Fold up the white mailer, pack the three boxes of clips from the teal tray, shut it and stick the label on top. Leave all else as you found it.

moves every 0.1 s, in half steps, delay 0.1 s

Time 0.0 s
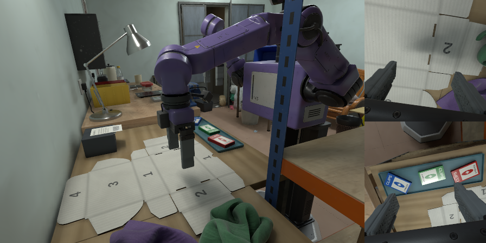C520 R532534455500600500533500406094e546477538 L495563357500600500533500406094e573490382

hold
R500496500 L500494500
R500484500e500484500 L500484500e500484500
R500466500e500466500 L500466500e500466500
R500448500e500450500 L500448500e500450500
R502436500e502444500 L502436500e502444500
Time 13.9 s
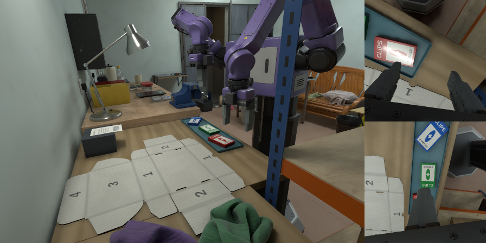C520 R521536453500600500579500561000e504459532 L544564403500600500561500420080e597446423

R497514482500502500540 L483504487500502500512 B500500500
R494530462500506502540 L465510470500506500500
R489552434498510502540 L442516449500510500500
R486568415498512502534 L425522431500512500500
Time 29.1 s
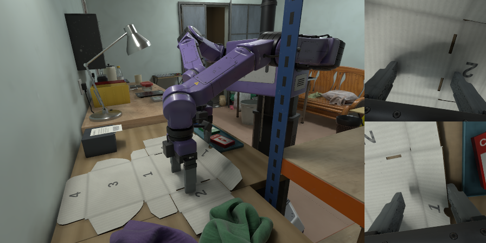C520 R507574398495600498593505538072e510488476 L495585362498600499537500407091e567503396

R429488473
R429496473
R429508471
R431522473
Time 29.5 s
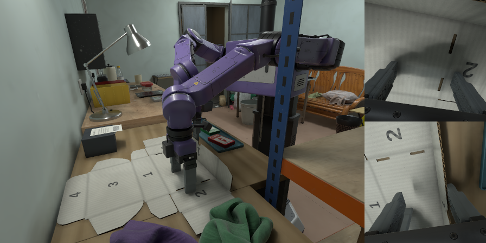C520 R496571394494600498593506537071e511494474 L495585362499600499537500407091e567502396

R441532477
R453536482
R463538486
R469534487
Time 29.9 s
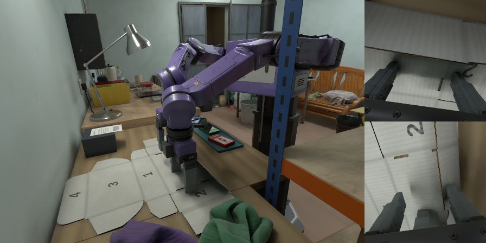C520 R487576390494600498593506537071e513503470 L495585362499600499537500407091e567502396

R484512493 L504528500500502496500
R498490498 L502526500502500496500
R518464505496500506500e473432527
R537444514494500510479e472402539
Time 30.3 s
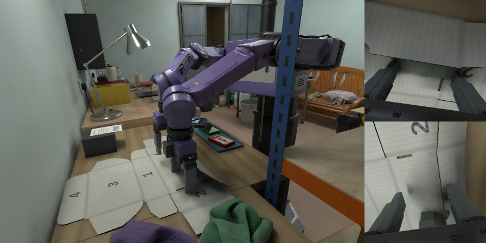C520 R487576390495600498593506537071e513502470 L495585362499600500537500407091e567503396

R557448521493500516500e482390545
R571470529491500524500e500392540
R580492532491500526500e519402529
R578500535489500529500
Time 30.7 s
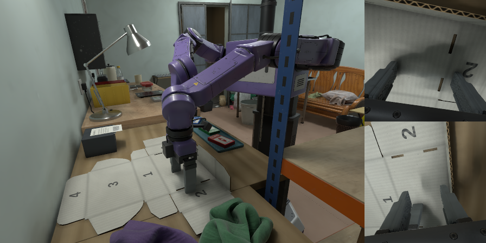C520 R497568395484598493591518537050e512483477 L495585362499600500537500407091e567503396

R569502531491500524500
R557502525493500520500
R535504514497500512500
hold
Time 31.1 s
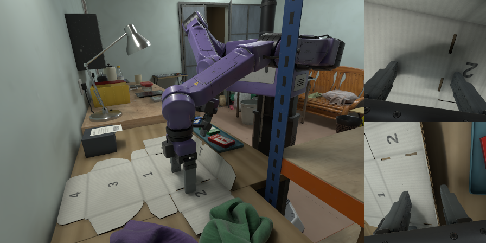C520 R509567400469594487587533535050e520472478 L495585362499600500537500407091e567504396

hold
L500526500
hold
hold
